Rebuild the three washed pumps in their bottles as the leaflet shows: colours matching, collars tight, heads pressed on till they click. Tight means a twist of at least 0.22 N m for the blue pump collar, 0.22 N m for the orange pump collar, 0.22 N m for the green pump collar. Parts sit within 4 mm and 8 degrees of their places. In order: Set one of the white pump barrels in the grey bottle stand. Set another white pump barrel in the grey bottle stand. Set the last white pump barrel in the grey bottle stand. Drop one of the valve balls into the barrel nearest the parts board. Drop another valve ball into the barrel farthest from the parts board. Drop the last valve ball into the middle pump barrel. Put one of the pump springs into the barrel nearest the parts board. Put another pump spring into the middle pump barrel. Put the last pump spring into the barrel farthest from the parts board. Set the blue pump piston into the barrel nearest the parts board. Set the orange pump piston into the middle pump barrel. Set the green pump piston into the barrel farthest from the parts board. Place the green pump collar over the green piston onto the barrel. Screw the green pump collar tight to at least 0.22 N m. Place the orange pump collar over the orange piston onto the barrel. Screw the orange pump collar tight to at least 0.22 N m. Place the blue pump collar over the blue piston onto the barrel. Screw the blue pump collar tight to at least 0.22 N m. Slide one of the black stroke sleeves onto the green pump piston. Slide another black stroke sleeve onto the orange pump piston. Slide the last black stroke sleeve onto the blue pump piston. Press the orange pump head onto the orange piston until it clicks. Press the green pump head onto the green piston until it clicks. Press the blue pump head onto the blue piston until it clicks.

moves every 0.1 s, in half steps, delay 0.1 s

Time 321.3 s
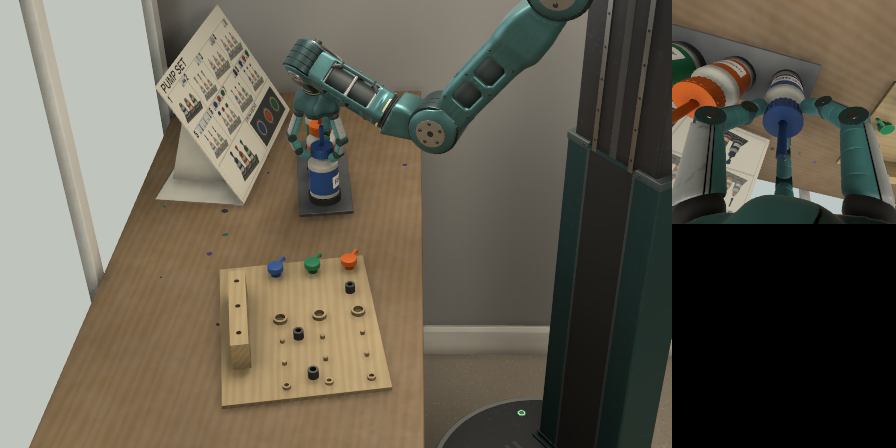C534 R476740674498600504497504400045t500469652i527516652m475515651e535706628

R503500502499390502500
R503500502502396501500t500498501i501501501m500500502
R500500503502434501500t500509498i487492495m512493496
R500500500499482502500t500523491i471483485m528484485
R501502498500542500500t500531484i461478474m538478473
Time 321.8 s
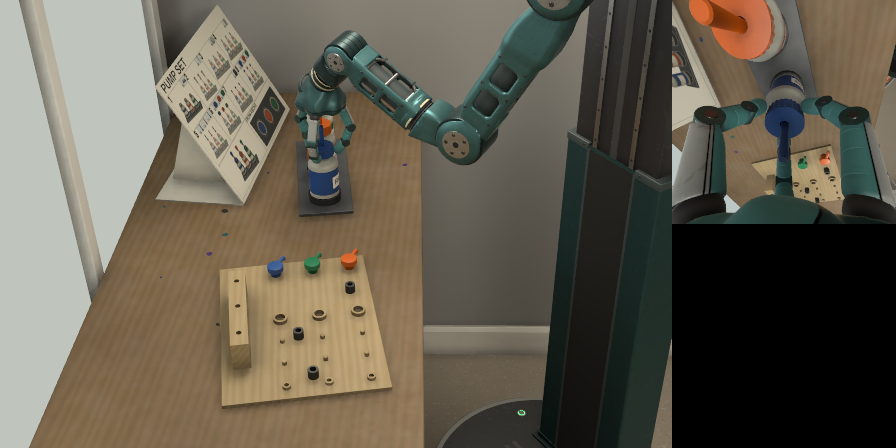C534 R477740675496600501570504429041t500472651i526515651m476514652e543710629

R498500499500592500500t500524488i467481480m531482479
R498500499500614500500t500518492i474485486m525486486
R498500499500616500500t500514494i478488489m520489489
R500498497501618498500t500512496i481489492m517490492
R498498499501610498500t500511497i483490493m515491493
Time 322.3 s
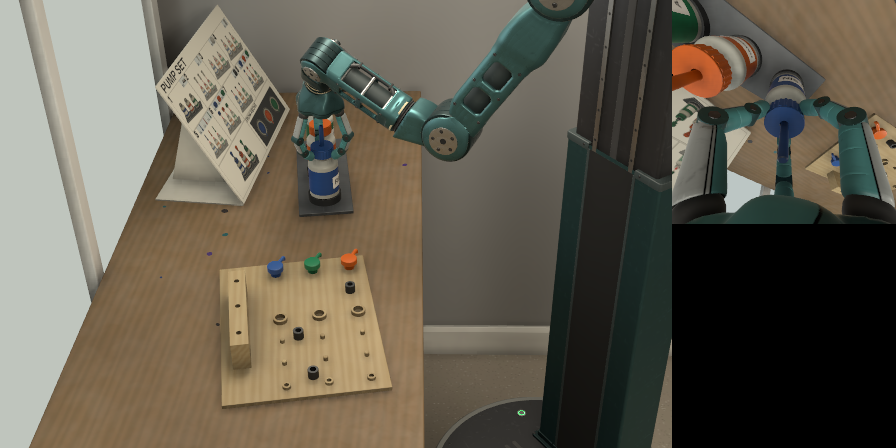C534 R477740675497600504501504400039t500473651i525515651m477513651e534706628

R498498499501570498500t500510496i484491493
Ri485491494m513492494
R500498497500504500500t500508497i487493495m511494495
Rt500507498i489493496m510495496
hold
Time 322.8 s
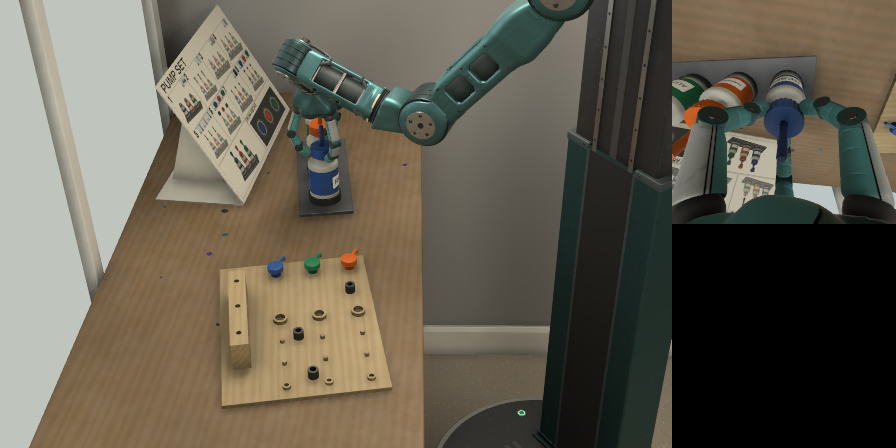C534 R477740675500600505450505414040t500472651i525515652m477513651e526700630

Rt500505498i491495497m508496497
R498498499500498500500t500502499i497498499m503498499
R498500499500494500500t500500499i501500500m499500500
R501500498500494500500t500499500m499501500
R501500498500488500500t500499500i501501500m498501500
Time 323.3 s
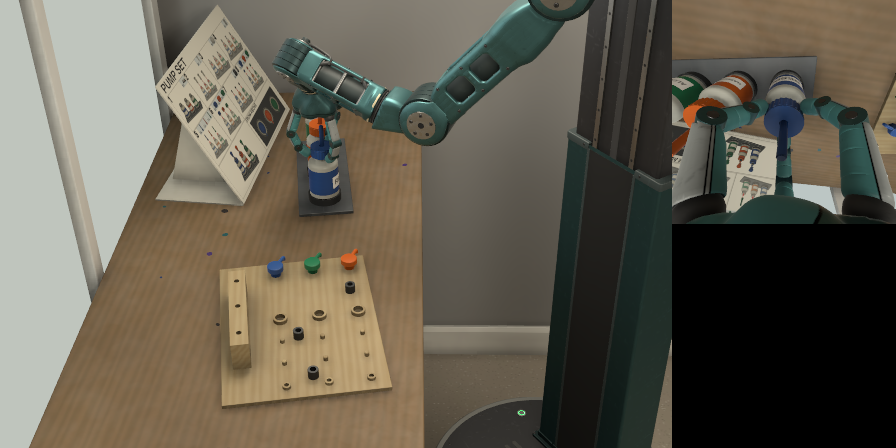C534 R477740675500600505452505412043t500470651i527515652m475514652e526700630

R500500500499450502500
R500500500499410502500
R503500500500392500500
R504500501500390500500
R502500501500390500500
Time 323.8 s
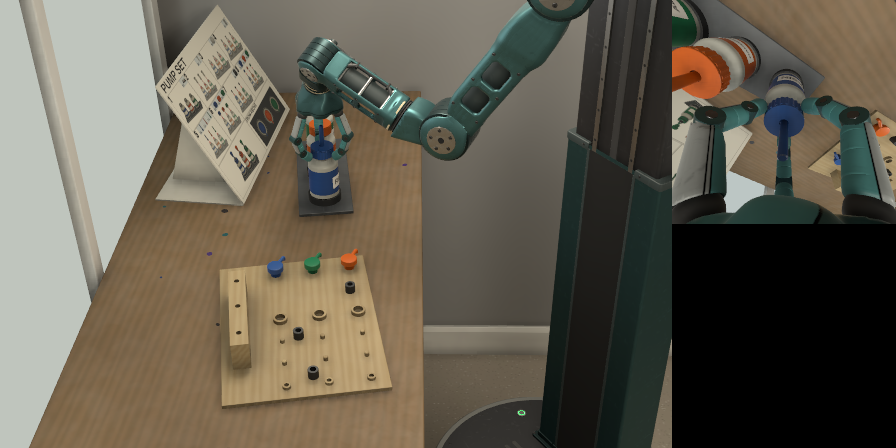C534 R476740674497600503518504402046t500469651i528516652m474515652e535706628

R502500501500398500500t500500501i498499501m500500501
R502500501500434503500t500504499i493496498m506497498
R500500500500482503500t500516495i479488491m521488491
R500500500500542500500t500525488i468481480m532482480
R498500499498592499500t500520491i472484484m527484484
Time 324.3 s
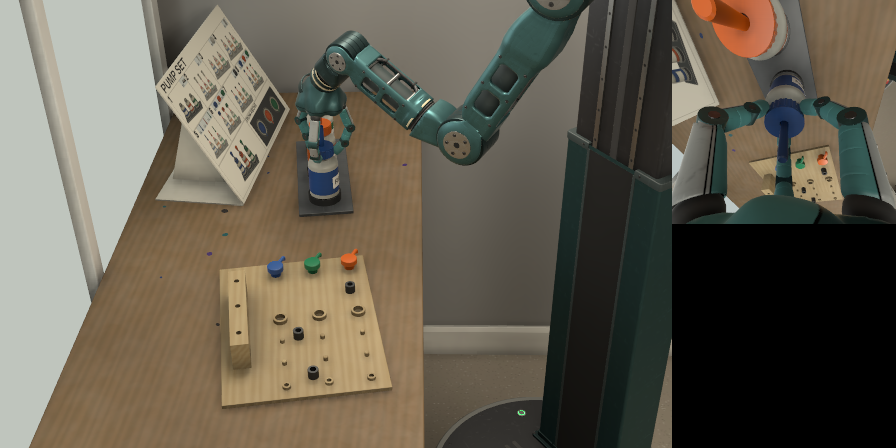C534 R477740675495600501560504420039t500473651i525514652m476514651e542709628

R498500499500614500500t500515494i478487489m521488489
R500498497501616498500t500511496i482490492m517490492
R500498497501616498500t500509496i484491493m515491493
R498498499501610498500t500508497i486492494m514492494
R498498499501570498500t500508497i487493495m513493495
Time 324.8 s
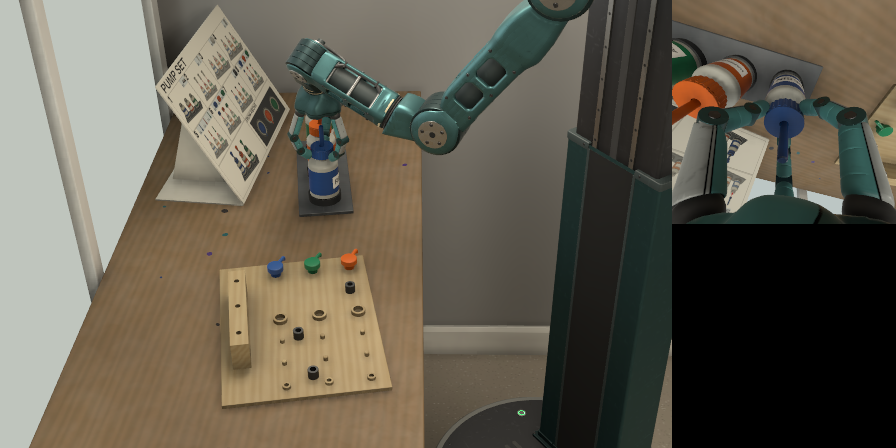C534 R477740675499600505460504409040t500472651i525515652m476514651e528701630

hold
R500498497500504500500i486492494
hold
hold
R498498499500498500500t500506498i490494496m510495496
R498498499500496500500t500502499i497498499m503498499
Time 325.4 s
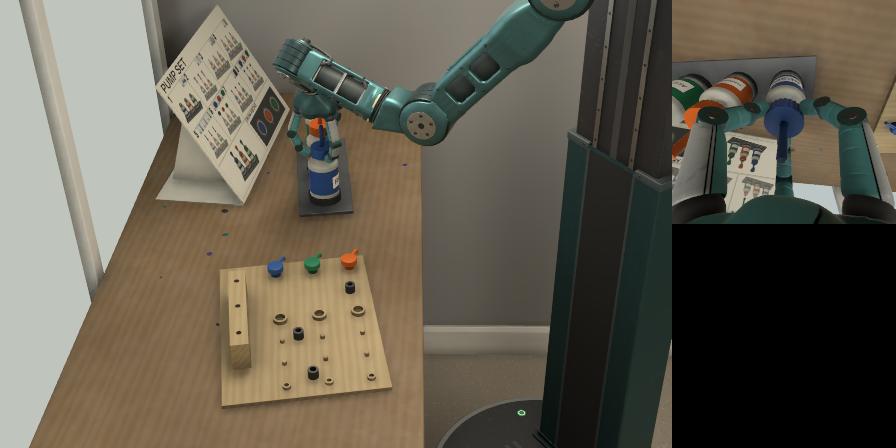C534 R477740675500600505450505414040t500472651i525515652m476514651e526700630

R500498497500494500500t500499500i501500500m499500500
R500498497500486500500t500499500m499501500
R498500499498450499500t500499500i501501500m499501500
R501500498498410499500
R503500500500392500500
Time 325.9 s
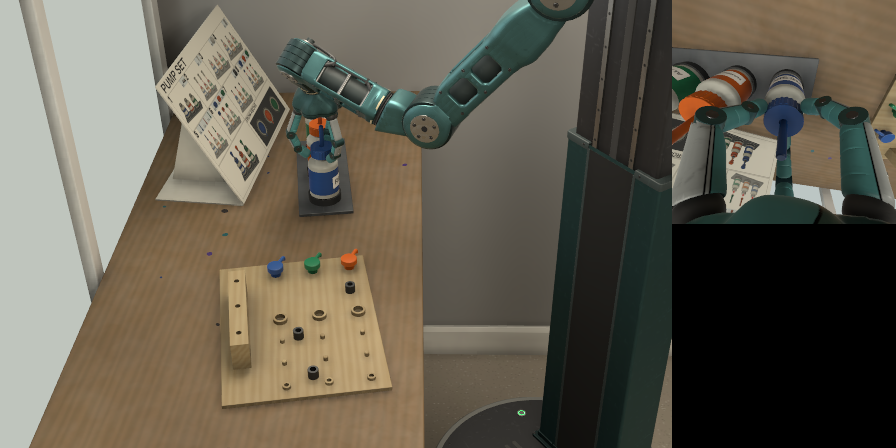C534 R476740675499600504476504403045t500469652i527516652m475515652e532704628

R504500501499390502500
R503500502499390502500
R500500503502398501500t500498501i499499501m500500501
R499500502502434501500t500504499i493496498m506496498
R500500500500482500500t500515495i479488491m520488491
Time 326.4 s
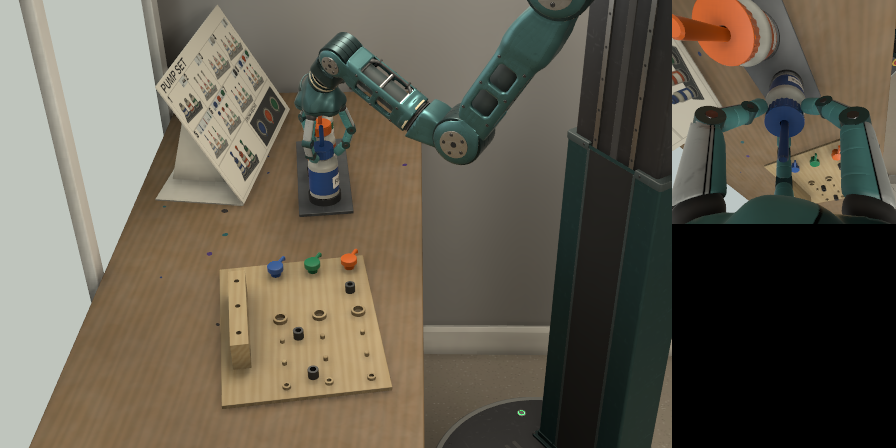C534 R476740675496600502567504426046t500468652i528516652m474515652e542709629

R501500498498542499500t500526489i468481481m532482481
R501500498500592500500t500521491i471483483m529483483
R500500497500612500500t500516493i476486487m524486487
R500500497500618500500t500511495i481489491m518489491
R500500497501618498500t500508497i485491494m515492494
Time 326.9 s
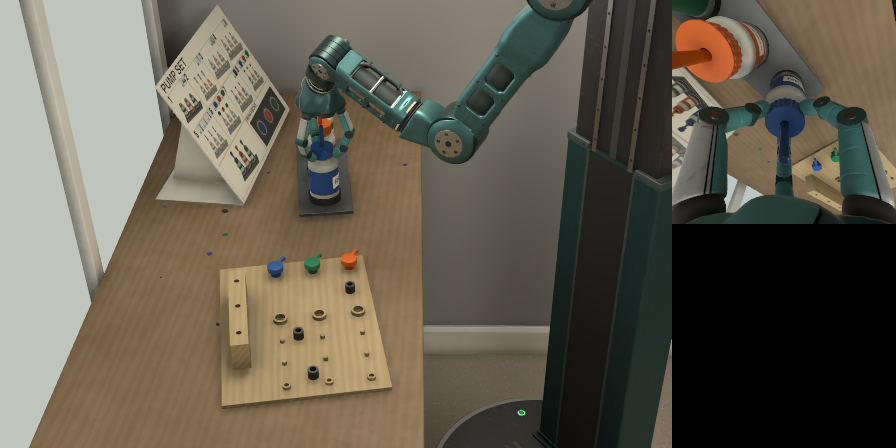C534 R477740675497600503512503401039t500473651i525515651m477514651e534706628

R500498497501610498500t500506498i487493495m513493495
R500498497501570498500i488493495m512493495
R498498499501526498500i489494496m511494495
Rt500507498i490494496m509495496
Rt500507498m507496497
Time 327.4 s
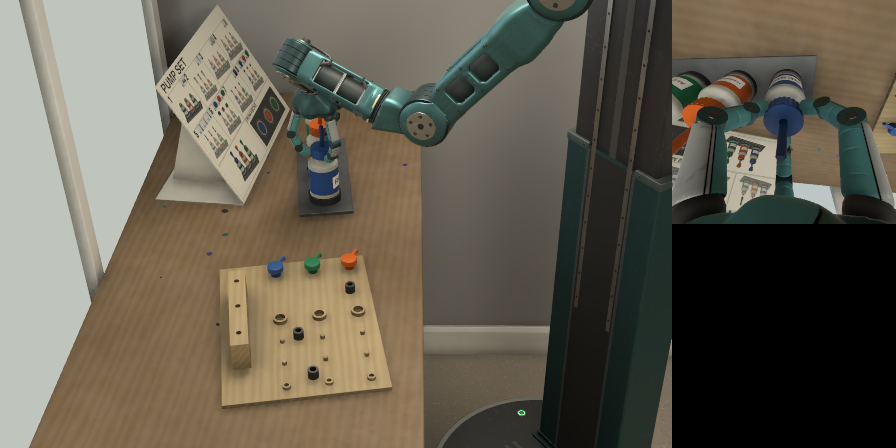C534 R476740675500600505451505413040t500471651i526515652m478513651e526700630

Ri491494496
hold
Rt500504499i495497499m504498499
R501498498500500500500t500501500i500500501m501500500
R501500498500498500500t500499500i501500500m499500500
R501500498500496500500t500498500i501501500m499501500
R501500498500472500500m499501500
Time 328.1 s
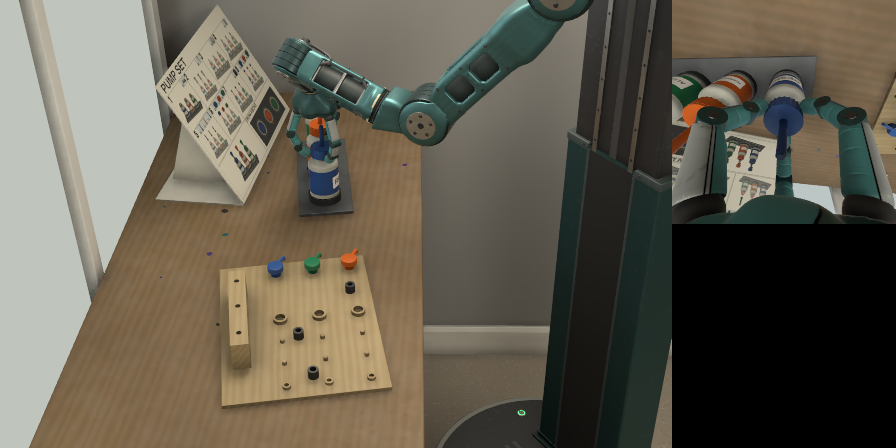C534 R476740675500600505452505412043t500469652i527515652m476514652e526700630

R500500500499428502500
R502500501499400502500
R504500501500390500500
R504500501500388500500i500500499
R502500501500390500500t500501500
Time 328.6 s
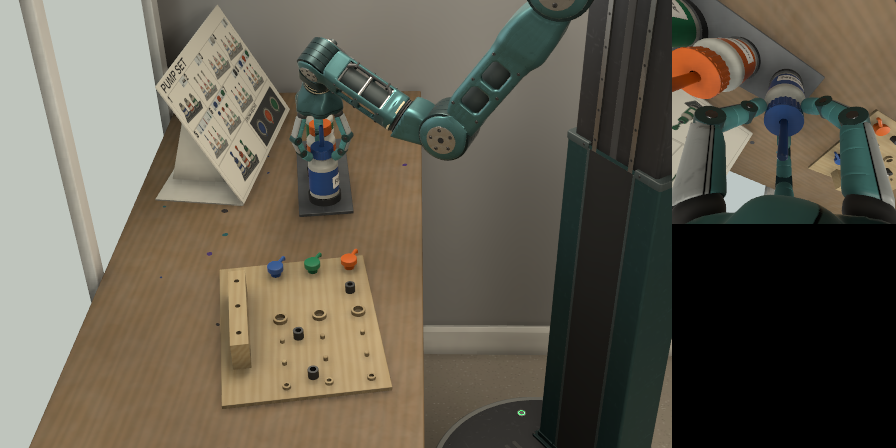C534 R477740674497600503518504402045t500468652i528516652m475514652e536707628

R500500503500414503500t500500501i499500500
R499500502500458503500t500506498i491495498m508495497
R500500500500488500500t500513496i483490494m517490493
Rt500521491i473484486m526485486
Rt500523489i468482481m531482481
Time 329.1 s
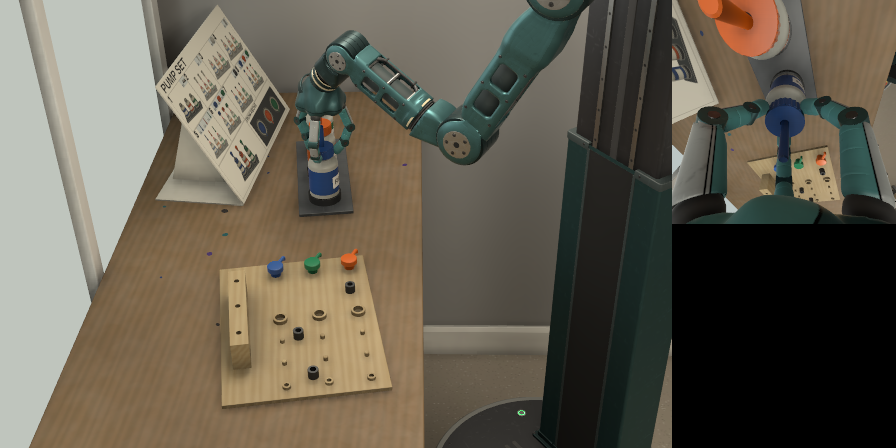C534 R477740675495600501572504430040t500472651i526515652m477513651e543710629

R500500500500500500500
R500498500500512500500t500521490
R500498500500534500500
R500498500500550500500
R500498500500556500500m529483482
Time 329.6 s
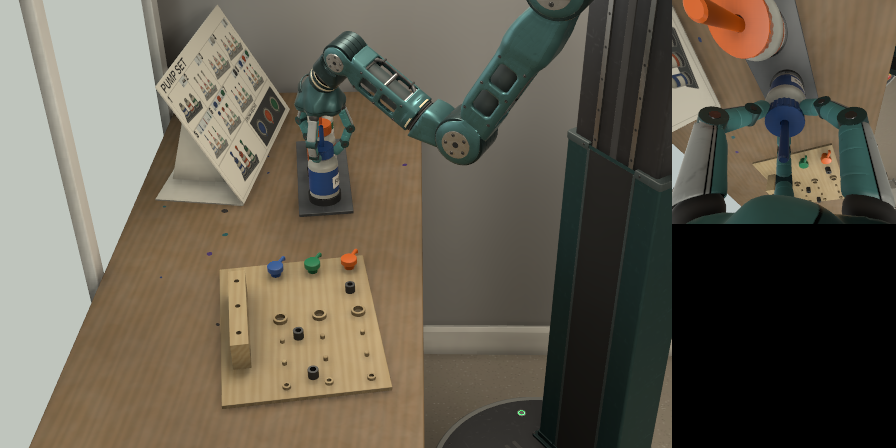C534 R476740674496600501563504423038t500473651i526515651m478513651e542709628

R502498501502546501500
R502498501502524501500
hold
hold
Rt500517493i476486488m521488488
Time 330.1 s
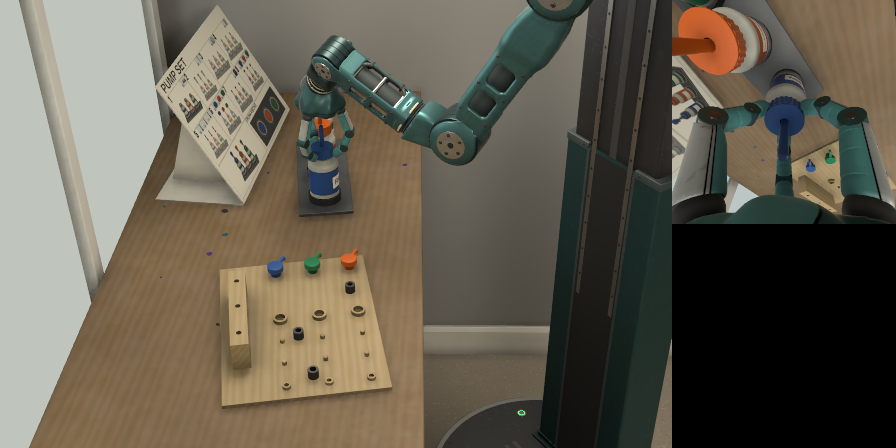C534 R476740674496600503540504408038t500472651i526515651m479512651e539708627

Rt500506498i491495497m508496497
Rt500499500i500500501m499500500
Rt500499500i501500500
Rt500499500i501501500m499501500
Rt500498500i502501500m499500500
Rt500497500i503502500m498501500
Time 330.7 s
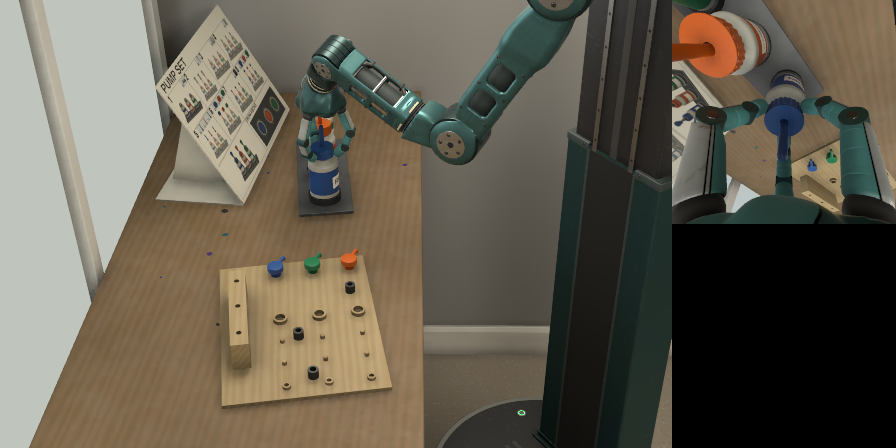C534 R477740675496600503538504407045t500469651i528516652m475514652e539708627

hold
Rt500499499i501501499m499501499
R500500500t500499500m498501500
Ri501500500m496502500
Rt500498501m496502501
Rt500498501m496502501
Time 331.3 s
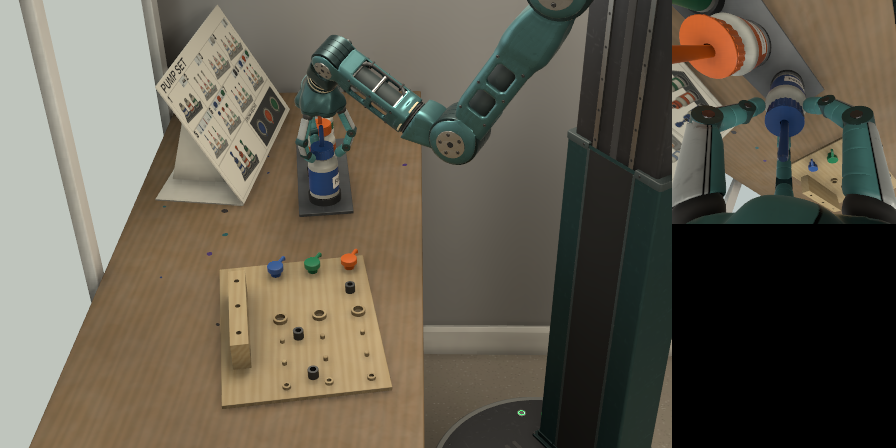C534 R477740675496600503537504407052t500466652i530517652m471517652e539708627

Rt500498501i501501501
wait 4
R502500501
hold
hold
hold
R500474500
R500444497
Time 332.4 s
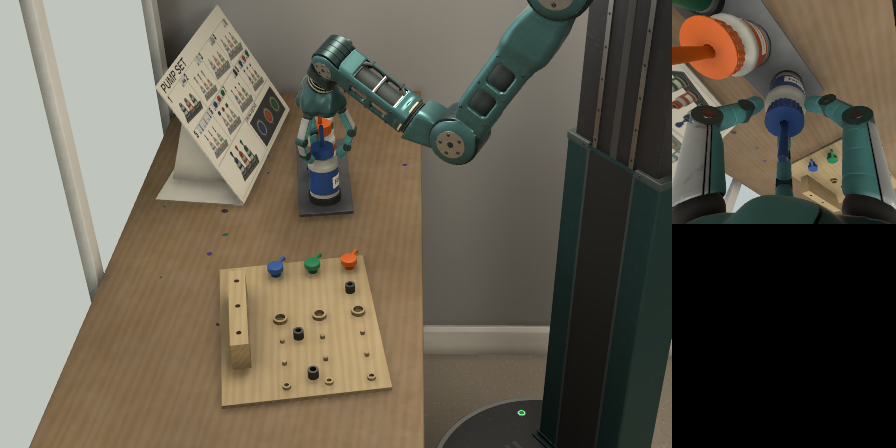C534 R477740675496600503537504407055t500464652i531518653m469518652e539708627

R498424493498498499500
R495420484500492497500t500503500i497498500m502499500
R489436457500480497500t500508500i492496500m507496500
R487466430500468497500t500512500i489494500m510494500
R497496410500466497500t500512500i490494500m510494500
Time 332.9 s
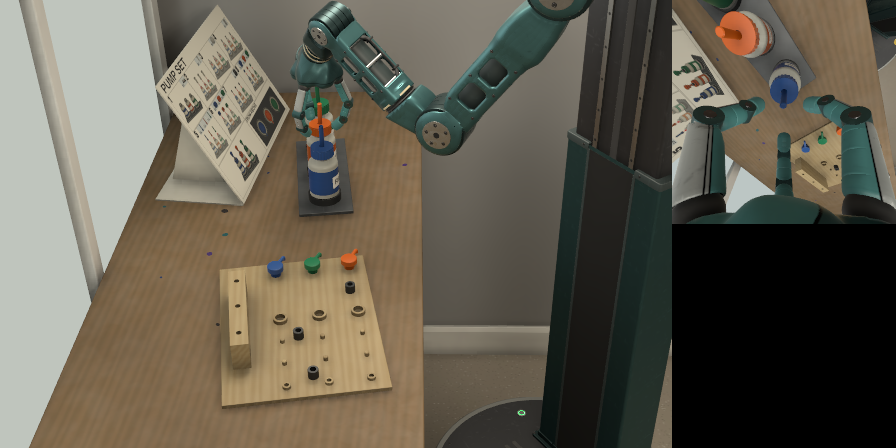C534 R475721668497600503547504412046t500469652i527516653m473516652e533705627

R509520400498468499500t500504499i495497498m505497498
R516534398498472499500t500512495i484491493m515491493
R519540400497474498500t500501500i499499500m501500500
R520542403497476498500t500509497i489494496m510494496
R520544403498478499500t500496503i505503504m495503504
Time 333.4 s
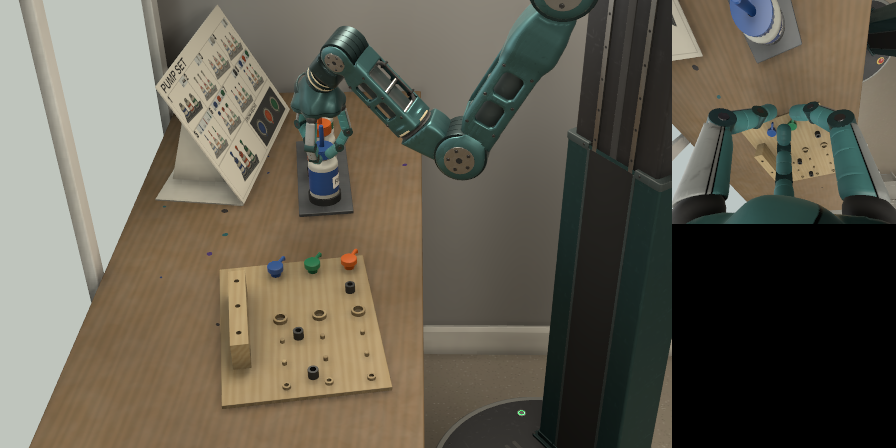C534 R478728641498600501570502429018t500482651i514508650m485509650e544712615

R521544404500478497500t500503499i495497498m505497499
R523546402500476497500t500495502i506504503m495503503
R523546402497478498500
R523546405497478498500m495503502
R522548407498478499500
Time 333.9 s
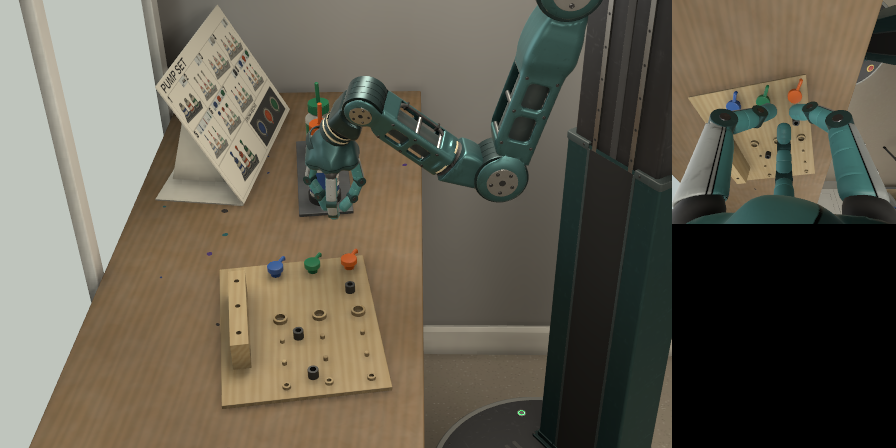C534 R484741614500600501584500445023t500480652i517510652m483510652e557717606

R519550414498480499500
R514546441498486499500
R508538469497492500500
R504526485
R499514494
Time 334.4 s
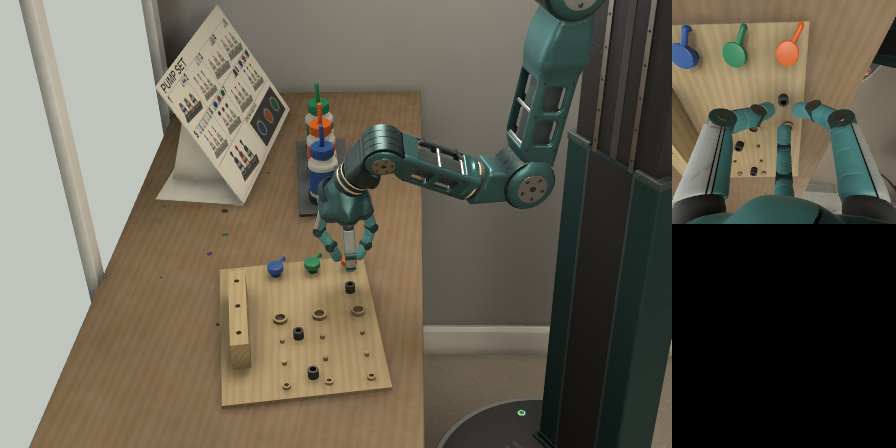C534 R488752598501600500590500457025t500479652i518510652m482511652e564718605

R500506500500500500500
R500500500
hold
hold
hold
hold
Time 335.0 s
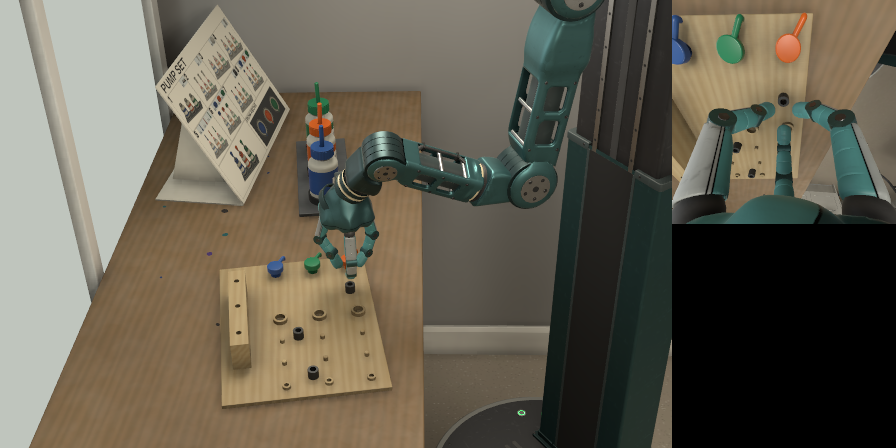C534 R488754597500600500591500457025t500479652i518510652m482511652e564718605

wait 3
R499516502
R499532502
R502540501
R502536501
R500528500
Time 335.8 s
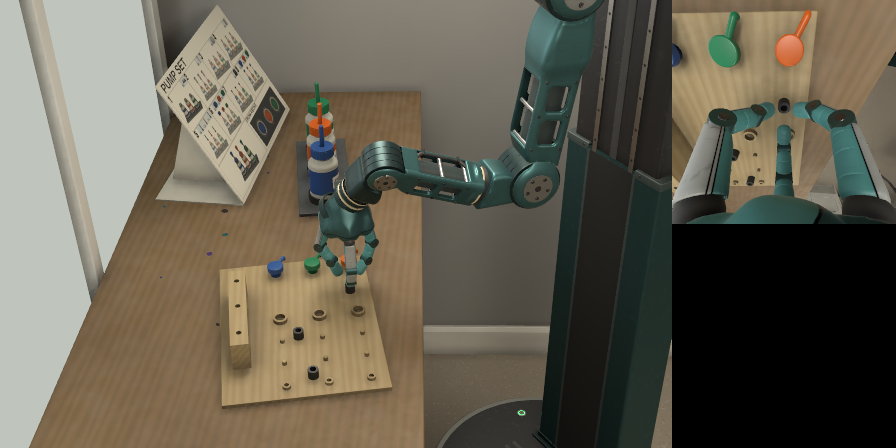C534 R488759597501600500590499457025t500479652i518510652m482511652e566718606

R500522500
R500516500
R500510500
R500506500
hold
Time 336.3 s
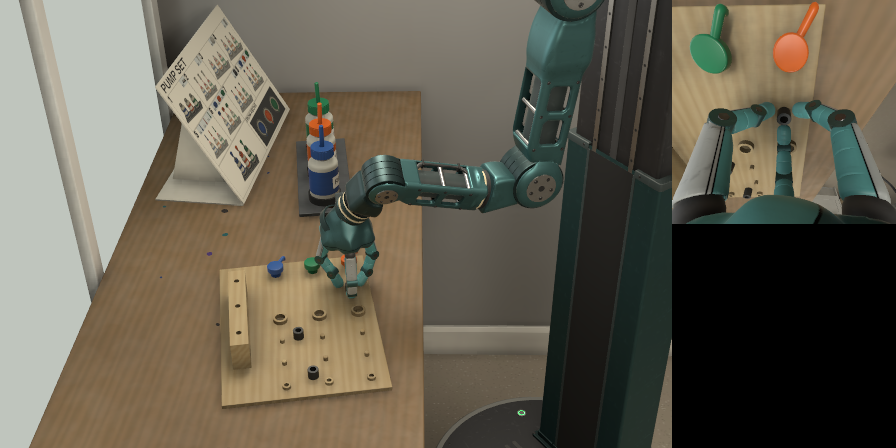C534 R488765597501600500590499457025t500479652i518510652m482511652e567718606

hold
Rt500502500i498499500m502499500
Rt500507500i496498500m507496500
Rt500510500m509495500
Rt500504500i496497500m504497500
Rt500502500i496497500m502499500
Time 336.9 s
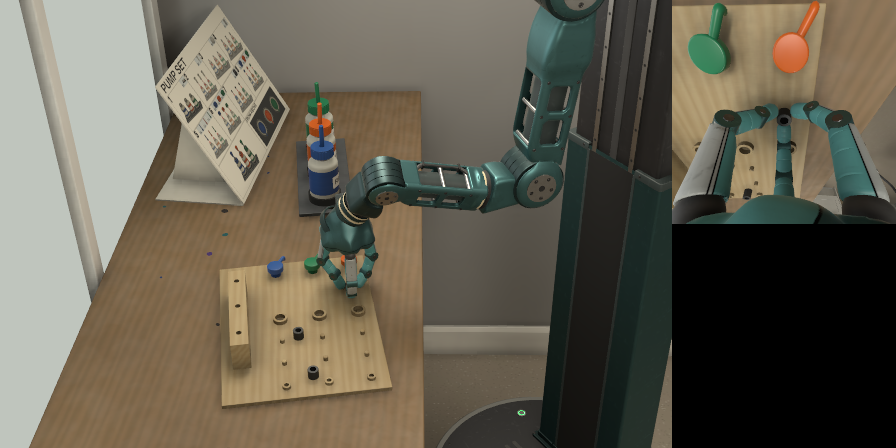C534 R488765597500600500590500457015t500486653i515509653m487508653e567718606

Rt500502499i495497498m504498498
Rt500506497i492496495m509495495
Rt500508496i491495494m511494494
Rt500506497i493496496m508495495
hold
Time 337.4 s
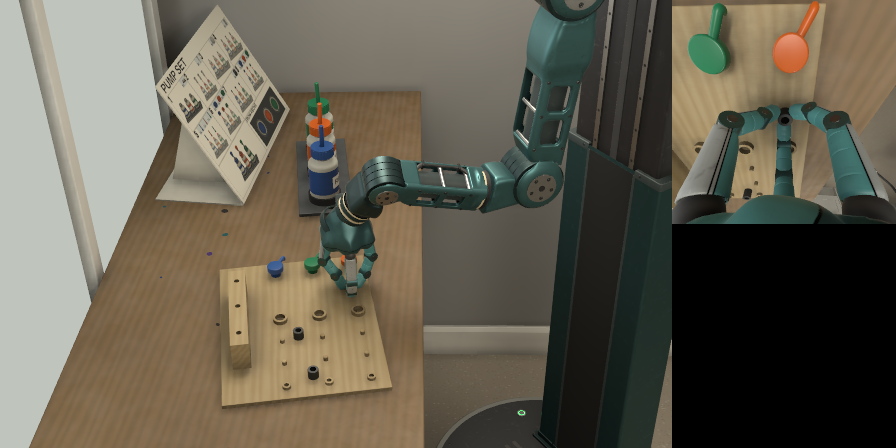C534 R488765597500600500590500457013t500486652i514508652m488507652e567718606

Rm507496496
hold
hold
R501476508i492495496m508495496
R502452521500504500500
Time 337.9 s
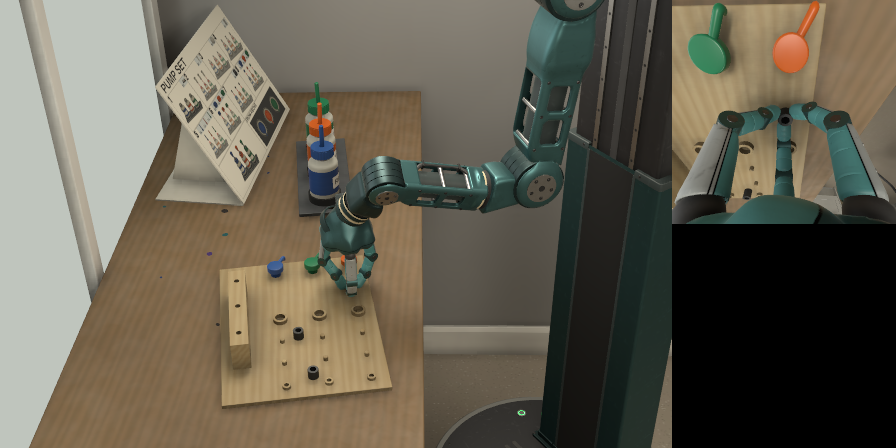C534 R488763598500600500590500457013t500486652i514508652m488507652e567718606

R499440549500508500500t500506497
R500438574500514500500i491495495
R502440588500516500500
R500446594503516500500t500507497i490494495m509494495
R500450594503518500500m510494494
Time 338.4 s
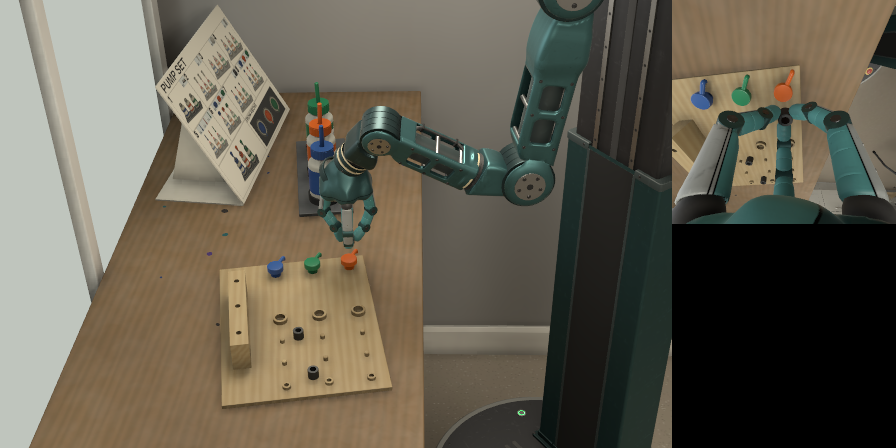C534 R488749615500600499585500448012t500486652i514508652m488507652e564718607

R500450594501518498500
R500450594501516498500i490494494
R499450596500518500500m510494495
R497450598502518501500
R496452596503518500500
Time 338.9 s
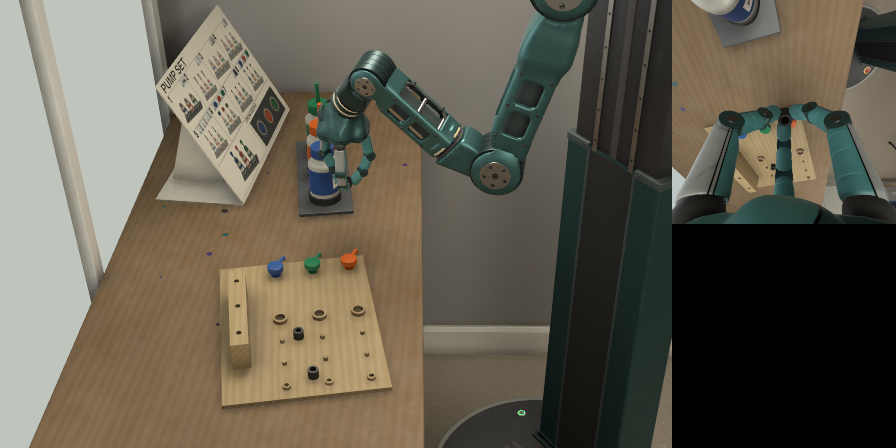C534 R488733644500600500574500433012t500487652i514508652m488507652e552715616

R494456595501518498500
R493456597500516500500
R492458598500516500500
R489462599503518500500
R485464601503518500500
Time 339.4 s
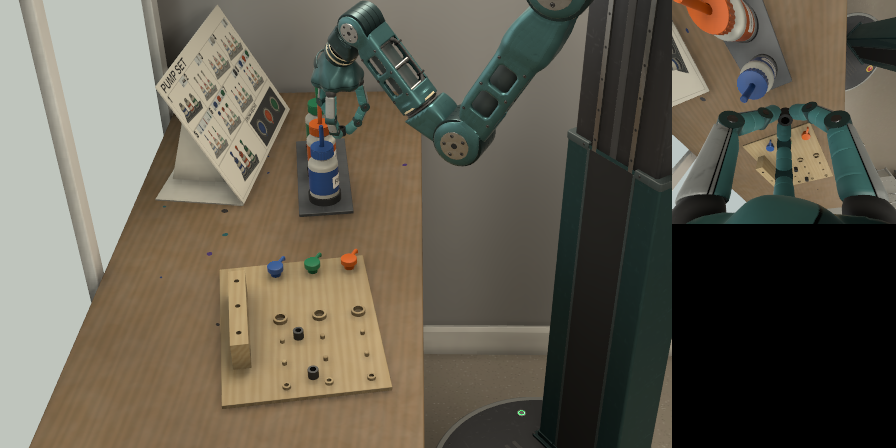C534 R486723668500600500564500423012t500487652i514508652m488507652e541709628

R483466600500518500500
R481466600500518500500
R478468601502518501500
R478472601502518501500
R478474601502516501500
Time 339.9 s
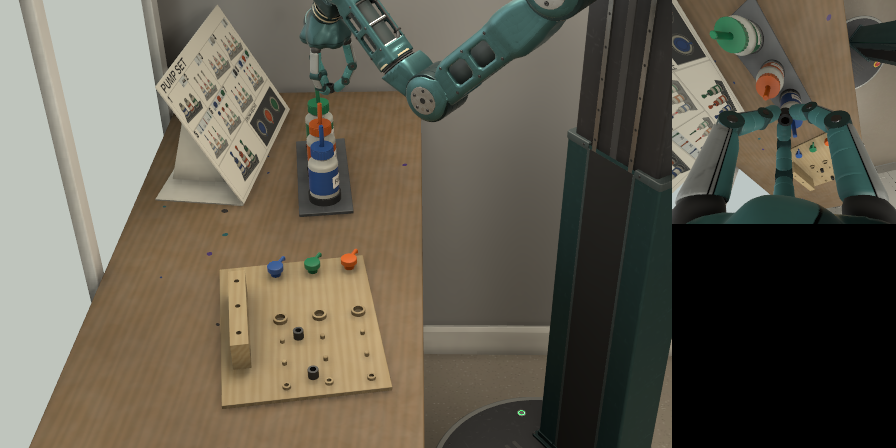C534 R481714696500600499549499413012t500487652i514508652m488507652e531696645

R475478601503516500500
R474486595503516500500
R480502570502512501500
R487514540502508501500
R493514520
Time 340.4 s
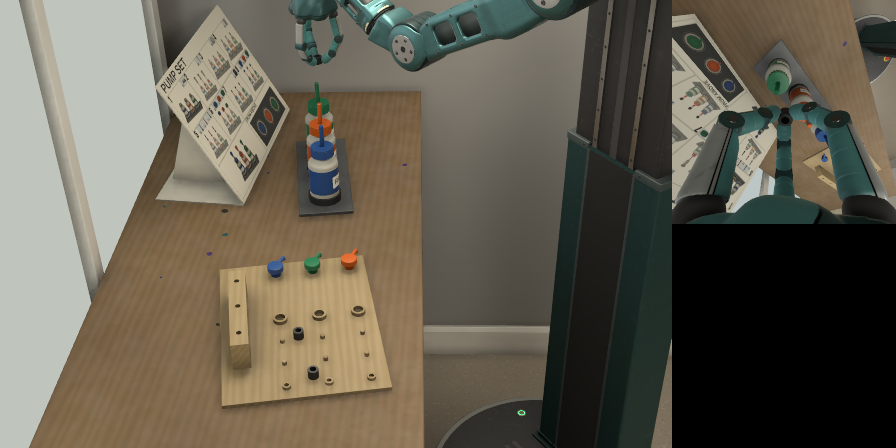C534 R475711721501600499537499407012t500487652i514508652m488507652e524677661

R497508508503502502500
hold
hold
hold
hold
hold
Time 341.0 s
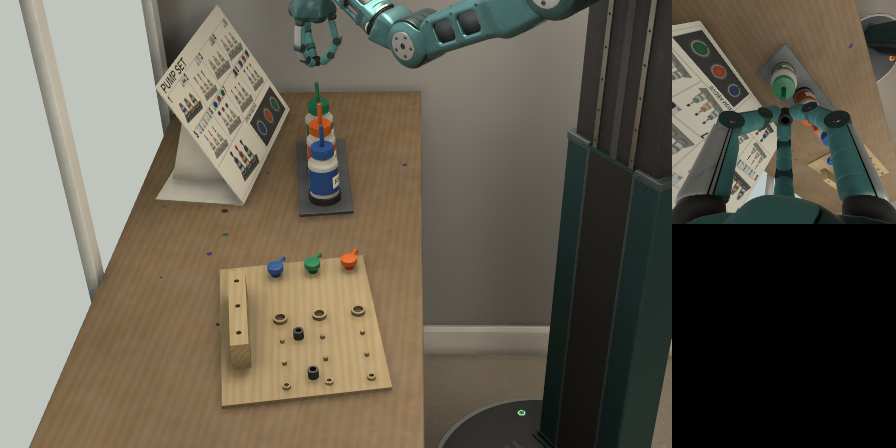C534 R475713722500600500536500407012t500487652i514508652m488507652e524677661

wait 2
Rt500508496i490493495
R499502502
R499520502
R496536502
R497542500
